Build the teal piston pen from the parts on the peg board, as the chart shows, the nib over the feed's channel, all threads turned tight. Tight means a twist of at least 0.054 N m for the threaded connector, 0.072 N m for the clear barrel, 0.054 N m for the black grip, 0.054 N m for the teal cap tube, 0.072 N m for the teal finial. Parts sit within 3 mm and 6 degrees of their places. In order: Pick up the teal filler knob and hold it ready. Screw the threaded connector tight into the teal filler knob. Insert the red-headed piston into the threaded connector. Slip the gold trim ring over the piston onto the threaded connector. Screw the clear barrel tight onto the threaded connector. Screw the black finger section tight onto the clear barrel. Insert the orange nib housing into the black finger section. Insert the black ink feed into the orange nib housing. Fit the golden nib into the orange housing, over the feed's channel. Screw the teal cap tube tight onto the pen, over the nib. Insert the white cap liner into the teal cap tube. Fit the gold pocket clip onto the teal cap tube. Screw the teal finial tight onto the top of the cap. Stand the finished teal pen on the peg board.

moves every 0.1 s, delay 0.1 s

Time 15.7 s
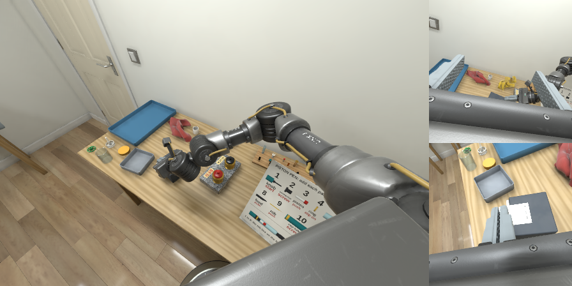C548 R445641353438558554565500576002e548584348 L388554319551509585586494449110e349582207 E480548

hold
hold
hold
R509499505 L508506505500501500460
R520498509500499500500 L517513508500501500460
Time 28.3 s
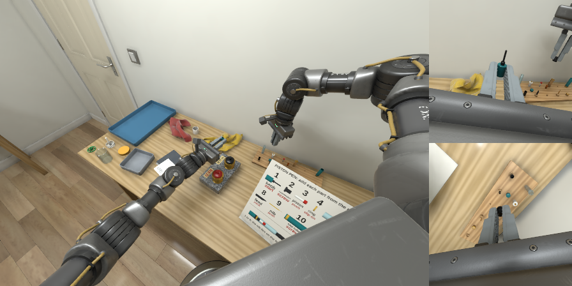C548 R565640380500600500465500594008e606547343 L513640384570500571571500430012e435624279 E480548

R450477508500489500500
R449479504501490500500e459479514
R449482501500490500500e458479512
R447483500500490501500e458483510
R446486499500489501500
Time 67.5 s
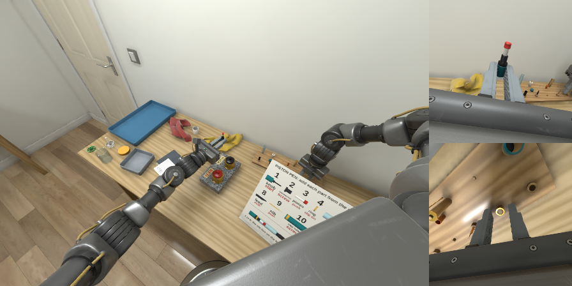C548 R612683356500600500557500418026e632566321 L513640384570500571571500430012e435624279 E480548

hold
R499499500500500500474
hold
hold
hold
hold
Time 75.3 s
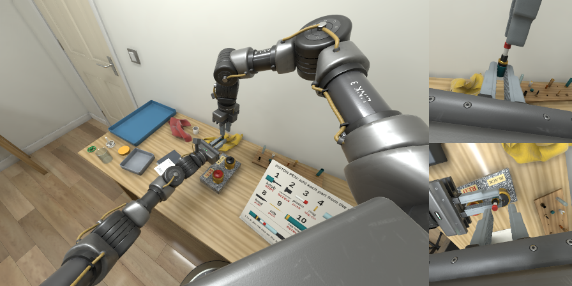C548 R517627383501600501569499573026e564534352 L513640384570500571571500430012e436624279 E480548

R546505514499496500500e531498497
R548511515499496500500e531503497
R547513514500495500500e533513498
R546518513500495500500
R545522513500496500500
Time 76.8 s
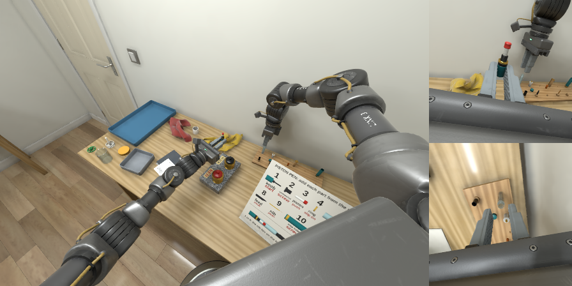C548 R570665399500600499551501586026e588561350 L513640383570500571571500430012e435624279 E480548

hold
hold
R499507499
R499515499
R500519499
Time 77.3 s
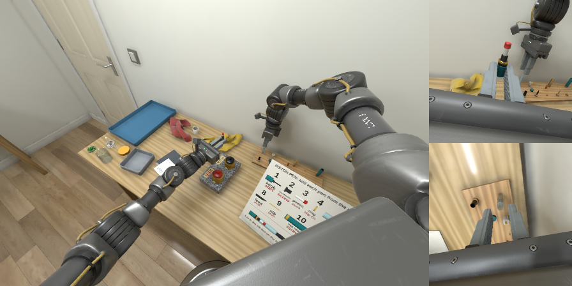C548 R570667399500600500551500586026e588563350 L513640384570500571571500430012e435624279 E480548

R500519500
R500516500
R500510500
R500504500
hold
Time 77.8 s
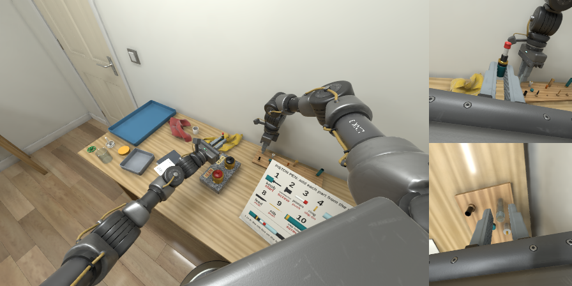C548 R570675399500600500551500586026e585570350 L513640384570500571571500430012e435624279 E480548

hold
R500500500500500500474
hold
hold
hold
hold
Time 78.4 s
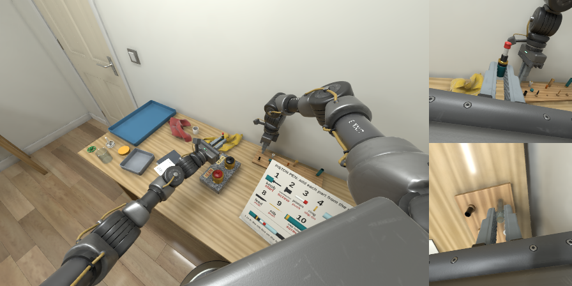C548 R570676399500600500551500586013e585570350 L513640384570500571571500430012e435624279 E480548

hold
R500486500
R500472500
R498458500
R496452498500499500500
R491454496500493499500
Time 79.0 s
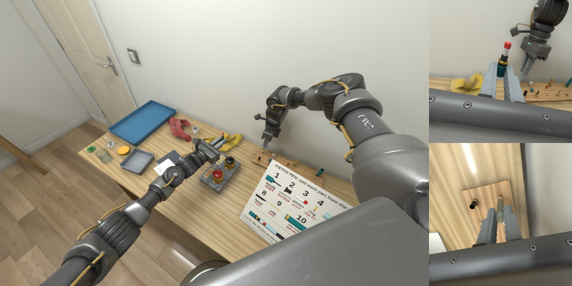C548 R570662399499600500551500586013e591558349 L513640384570500571571500430012e435624279 E480548

R484460495499486499500
R478464494499482500500
R476466494499482500500
R476467493500481500500
R477469493500481500500
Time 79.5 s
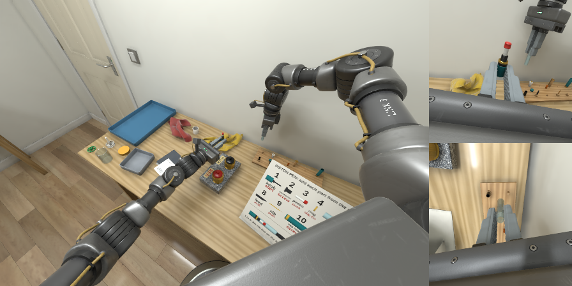C548 R561644396500600500529500596013e591547349 L513640384570500571571500430012e435624279 E480548

R476470493500482500500
R475469493499483500500
R472469492499483500500
R469469491500482500500e483475499
R467474490500482500500
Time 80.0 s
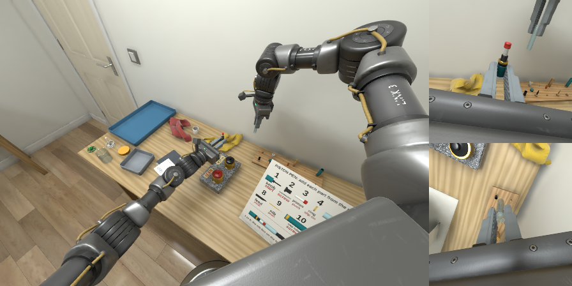C548 R548627393500600500496500600013e585535349 L513640384570500571571500430012e435624279 E480548

R466480490500482500500
R466485490499482500500
R466488490499482500500
R464490490500482500500
R461490489500481501500
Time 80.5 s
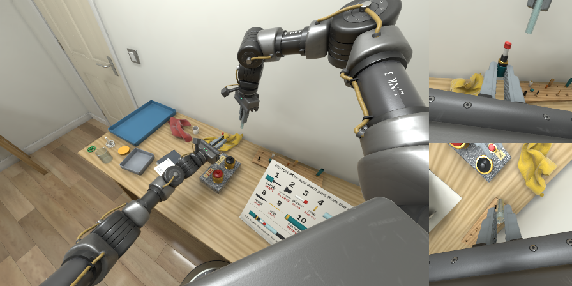C548 R528616387501600500460500592013e571525349 L513640384570500571571500430012e435624279 E480548

R461491489500481501500
R464494490500482500500
R475504493500485500500
R487513496500487500500
R496512499500492500500
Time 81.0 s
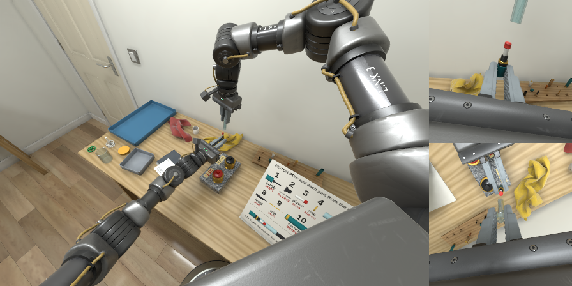C548 R512614382500600500435500576013e560524350 L513640384570500571571500430012e435624279 E480548

hold
hold
hold
hold
hold
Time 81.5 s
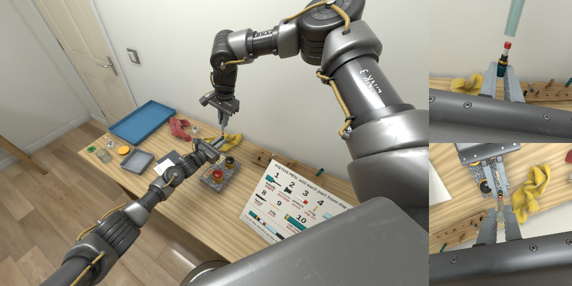C548 R510617382500600500429500571013e559525350 L513640384570500571571500430012e435624279 E480548

R501502499500497500500
R502504499501494500500
R501505499501493500500
R500504499500493500500
R500503499500493500500
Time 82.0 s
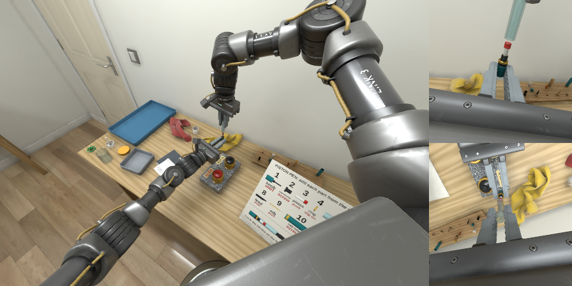C548 R511618382500600501425500566013e559525350 L513640384570500571571500430012e435624279 E480548

R500502500500493500500
R500502500500493500500
R500502500500494500500
R500502500500496500500
hold
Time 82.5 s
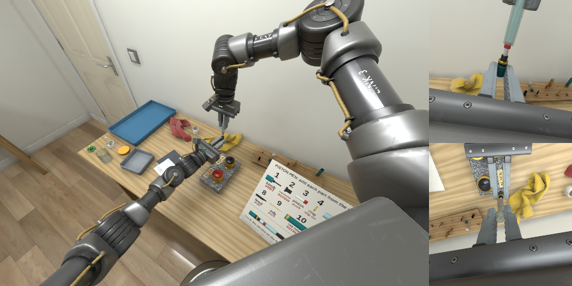C548 R511620382500600501417500556013e559526350 L513640384570500571571500430012e435624279 E480548

hold
hold
R500503499500497500500
R500506499500494500500
R500508500500492500500
R500507500500492500500
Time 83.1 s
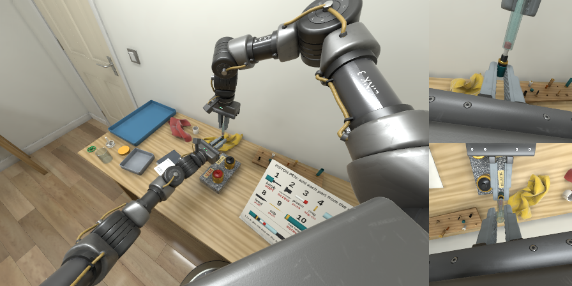C548 R511622382500600501413500550013e558527350 L513640384570500571571501430012e435624279 E480548

R500506500500492500500
R500504499500493500500
R500504499500496500500
R500503500500502500500
R500502500500523500500
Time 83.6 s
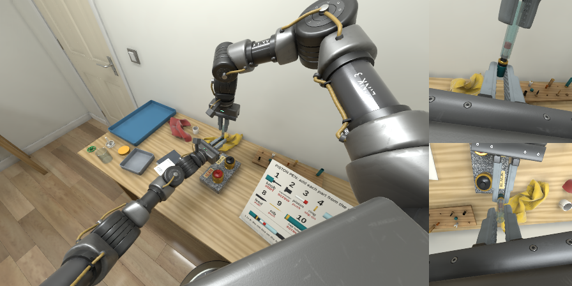C548 R511624382500600501409500540013e558528351 L513640384570500571571501430012e435624279 E480548

R500501500500544501500
R500500500500555501500
R500500500500556500500
R500500500500557500500e502508502
R499501500500557501500
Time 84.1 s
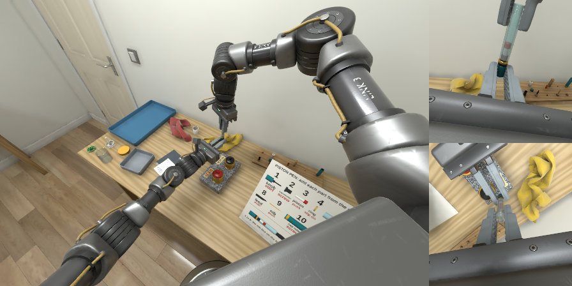C548 R511625382500600501469499595013e560533352 L513640384570500571571501430012e435624279 E480548

R499500500500557501500
R500500500500556500500e500505501
R500501500500556500500e499501500
R500500500500556500500e498499500
R500500500500557500500e500501500
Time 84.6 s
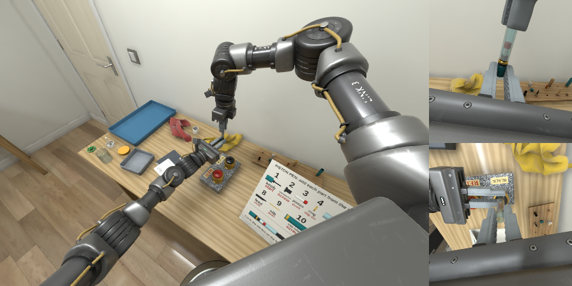C548 R511625382500600501567500574013e561535353 L513640384570500571571500430012e435623279 E480548

R500500500500556500500e499500500
R500501500500557500500e501501500
R500500500500557500500e500499500
R500501499500557500500e501500500
R500500499500556500500e500497499
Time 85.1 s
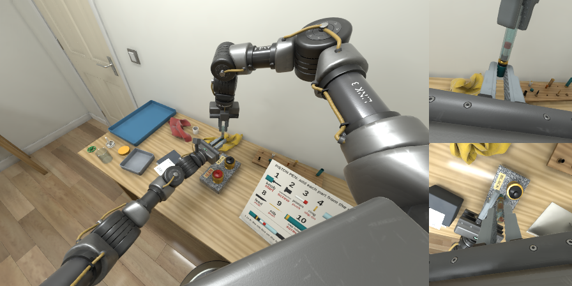C548 R511625382500600500598500479013e561536353 L513640384570500571571500430012e435624279 E480548

R500500499500556500500
R500500500500557500500e500500500
R500501500500557501500
R501501500500557500500e499499500
R501501499500557500500e500500500
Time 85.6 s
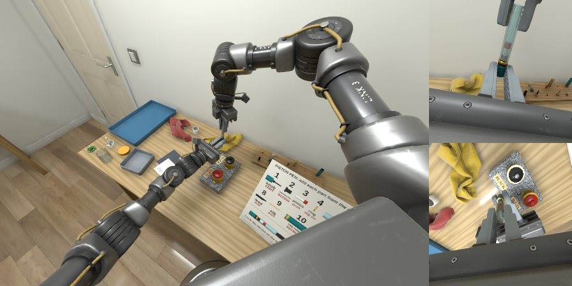C548 R511625382500600501541501409013e561536353 L513640384570500571571500430012e435624279 E480548

R500500499500556500500e501497499
R500500499500556501500
R500500499500557501500e500499500
R500501500500557500500
R500501500500557500500e500502500
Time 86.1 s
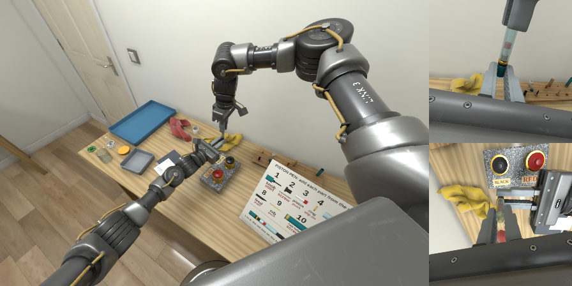C548 R511625382500600501433501426013e561536353 L513640384570500571571501430012e435624279 E480548

R500501499500557501500e501501500
R500500499500552501500
R500500499500533500500
hold
hold
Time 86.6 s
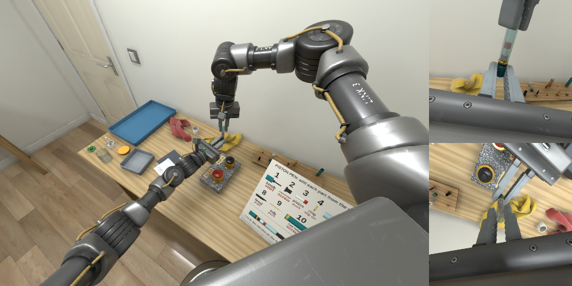C548 R511625382500600501400500497013e562537353 L513640384570500571571501430012e435624279 E480548

hold
R500501500500500500510
R500501500500500500509
hold
hold
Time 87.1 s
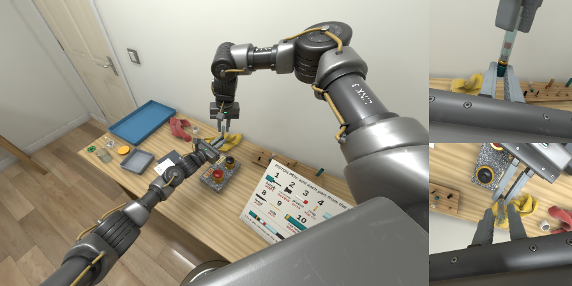C548 R511625382500600501400500499022e562538353 L513640384570500571571501430012e435624279 E480548

R500499500500487500500
R500499499500465500500e498492499
R500499499500450500500
R500499499500444499500e496486497
R500499500500444499500
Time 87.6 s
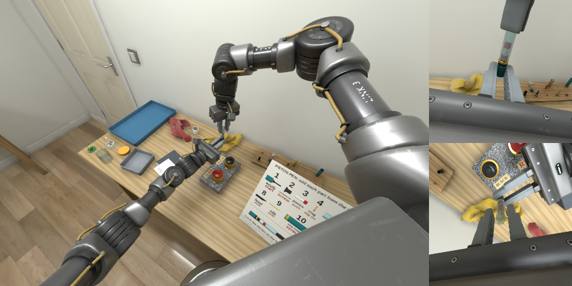C548 R511626382500600501415500448022e561535353 L513640384570500571571500430012e435624279 E480548

R499500500500443499500
R499500500500443500500
R500500500500444500500
R501499500500443500500e498495499
R500499499500444499500e499500500
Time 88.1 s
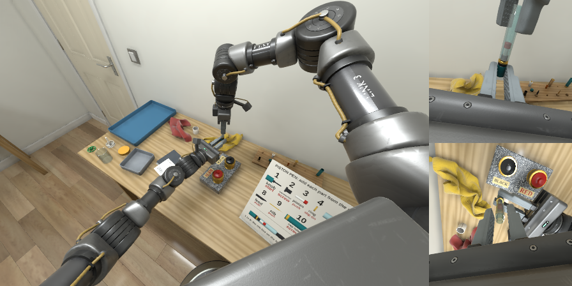C548 R511625382500600501503501400022e559530351 L513640384570500571571500430012e435624279 E480548

R500500500500443499500e500501500
R500500500500443499500e500501500
R500499500500443500500
R499500499500444500500e500499500
R500500499500444500500e501503501
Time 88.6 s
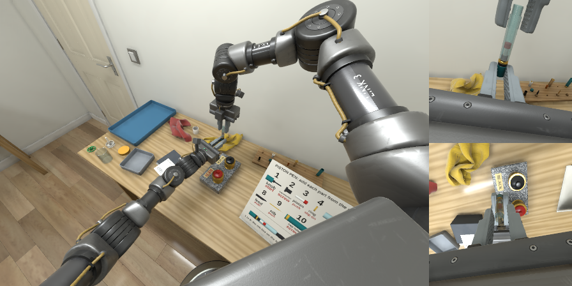C548 R511625382500600501588500452022e559529351 L513640384570500571571500430012e435624279 E480548

R500500500500443499500
R500500501500443499500e500501500
R499499500500443500500
R500500499500444500500e502500500
R500499499500443500500
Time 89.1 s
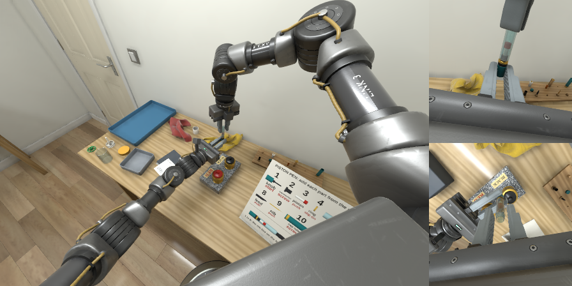C548 R511625382500600501585500553022e559529351 L513640384570500571571500430012e435624279 E480548

R501500500500444500500e502500500
R500499500500443499500e501503501
R500500500500443499500
R500500500500443500500e500500500
R500499500500443500500e501501500
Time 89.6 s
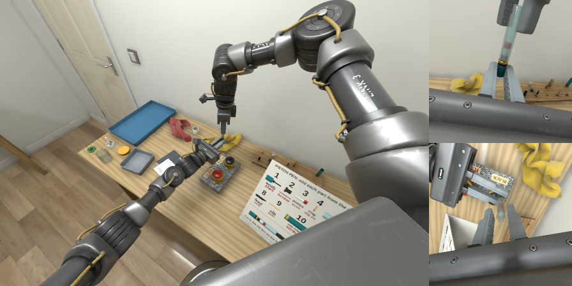C548 R511625382500600501497499600022e558529351 L513640384570500571571500430012e435624279 E480548

R500499499500444500500
R500500500500456500500
R500500500500478499500
hold
R499500499500500500500
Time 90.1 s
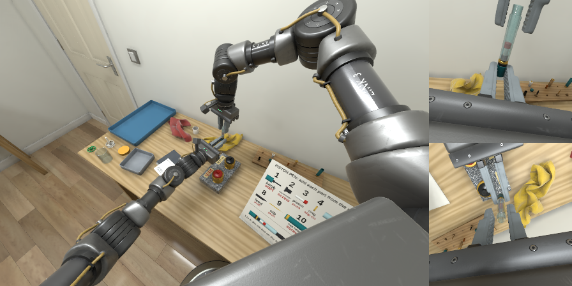C548 R511625382500600501432500573022e558527351 L513640384570500571571500430012e435624279 E480548

R500500500500500500478
R501500500500500500500
hold
hold
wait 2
R500500499500523500500
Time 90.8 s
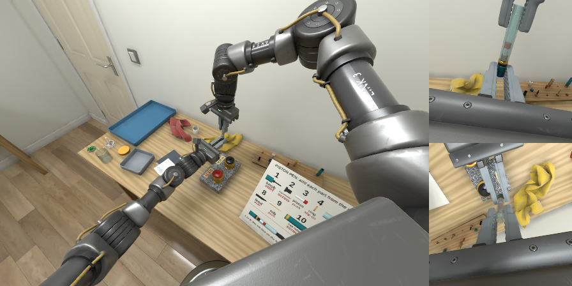C548 R511625382500600501432500573013e558527351 L513640384570500571571501430012e435624279 E480548

R500500499500547501500
R500500500500556501500
R500500500500557501500
R500500500500557500500
R500500500500556500500
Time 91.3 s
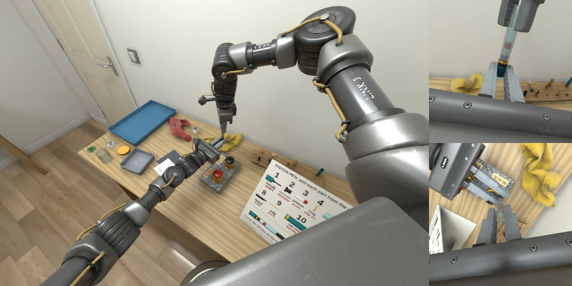C548 R511625382500600501501499600013e560532352 L513640384570500571571501430012e435624279 E480548

R500500499500557500500e503506501
R500500499500557501500e501500500
R500500499500557501500
R500500499500556500500e499499500
R500500500499557500500
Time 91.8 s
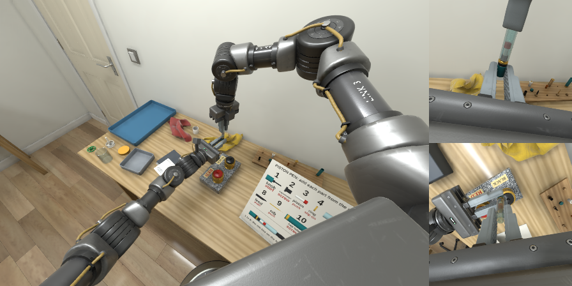C548 R511625382500600501592500540013e561535353 L513640383570500571571501430012e435623279 E480548

R500499500499557500500e498499500
R500500499500556500500
R500500499500557500500e500497499
R501500499500557500500
R500500499500557500500e498499500
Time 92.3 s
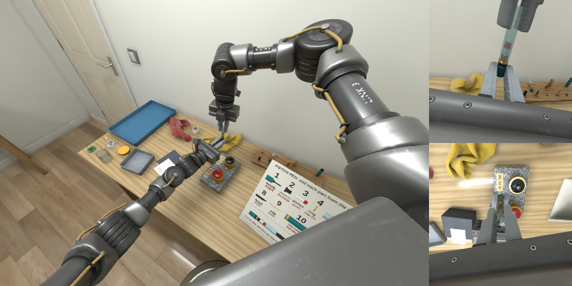C548 R511625382500600501581501441013e561536353 L513640383570500571571501430012e435624279 E480548

R500500500499557500500e499499500
R500500500499557501500e500496499
R500500499500557500500
R500500499500556500500e499500500
R500500499499556500500
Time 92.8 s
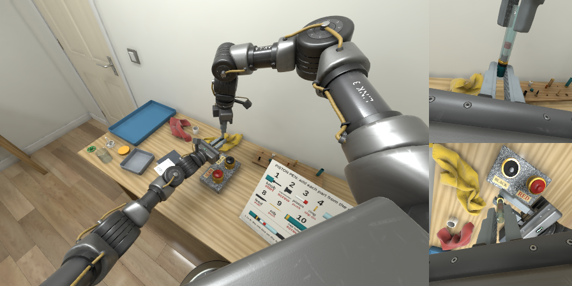C548 R511625382500600501489501401013e561536353 L513640383570500571571500430012e435624279 E480548

R500500499499557500500e498499500
R500500499500557501500e500499500
R500500499500557501500
R501500499499557500500e500502500
R501500500499553500500
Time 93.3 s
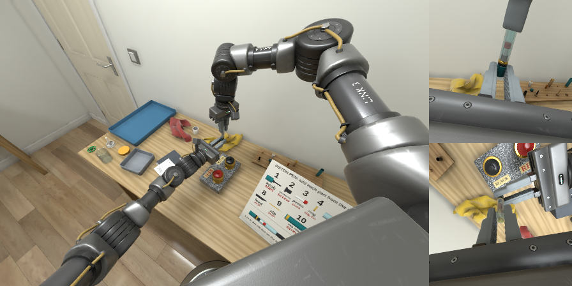C548 R511625382500600501409500460013e561537353 L513640383570500571571501430012e435624279 E480548

R500500500500534500500
hold
hold
hold
R500500499500500500510
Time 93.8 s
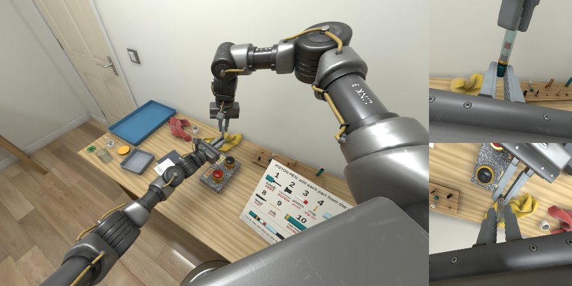C548 R511625382500600501400500499013e562538353 L513640384570500571571501430012e435624279 E480548

R500500499500500500509
hold
hold
hold
hold
hold
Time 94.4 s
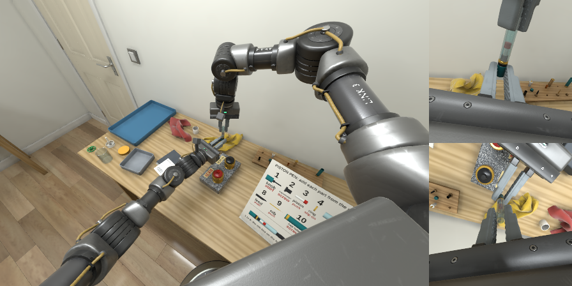C548 R511625382500600501400500499022e562538353 L513640384570500571571501430012e435624279 E480548

hold
R500500500500488500500
R500499500500465500500e497489498
R500499500500449499500
R500499500500445499500
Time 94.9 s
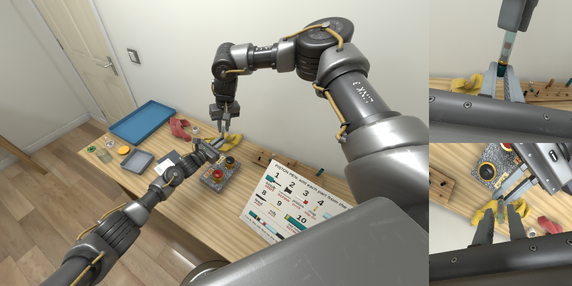C548 R511625382500600501406500466022e561536352 L513640384570500571571500430012e435624279 E480548

R499500499500444499500
R500500500500443500500e496487497
R500500500500443500500
R501499500500443499500e498495499
R500500499500443499500
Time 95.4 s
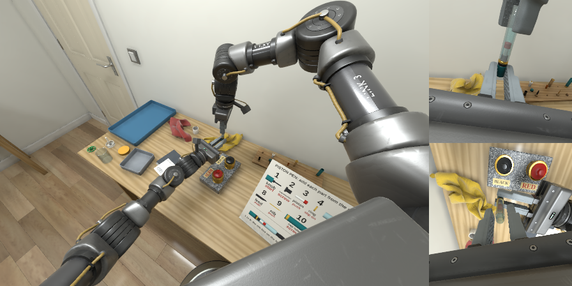C548 R511625382500600501492501400022e559530351 L513640384570500571571500430012e435624279 E480548

R500500500500443499500e500501500
R499500500500443500500
R500500500500443500500e501500500
R500499500500443499500e500500500
R500500499500444499500
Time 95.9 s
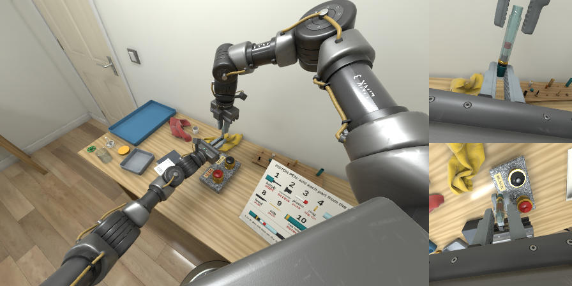C548 R511625382500600501582500443022e559529351 L513640384570500571571500430012e435624279 E480548

R500500499500443500500e501502501
R500500500500443500500
R500500500500443499500e500501500
R500500500500444499500
R500500500500443500500e501503501
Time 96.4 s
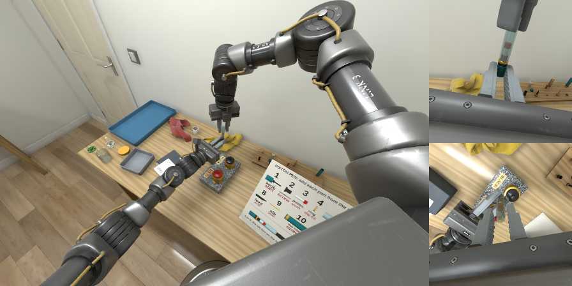C548 R511625382500600501594499534022e558529351 L513640384570500571571500430012e435623279 E480548

R500499500500444500500
R500500499500444500500e501500500
R500499499500444500500e500500500
R500500500500444499500e501501500
R500500500500444499500e500500500
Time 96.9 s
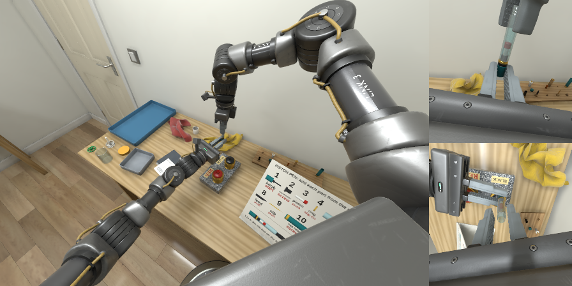C548 R511625382500600501508499600022e559529351 L513640384570500571571500430012e435624279 E480548

R500500500500443500500e500500500
R500500500500444500500e501500500
R500500500500456499500e501501500
R500499499500478500500
R500500499500494500500
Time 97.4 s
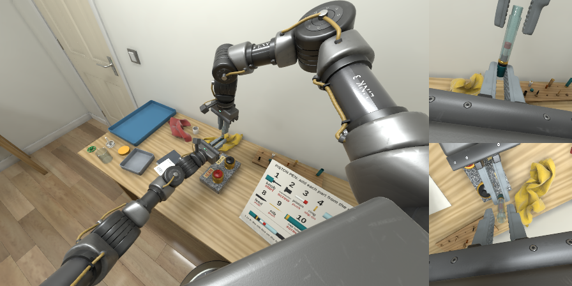C548 R511625382500600501432499574022e559530351 L513640384570500571571500430012e435624279 E480548

R500500500
R500500500500500500478
hold
hold
hold
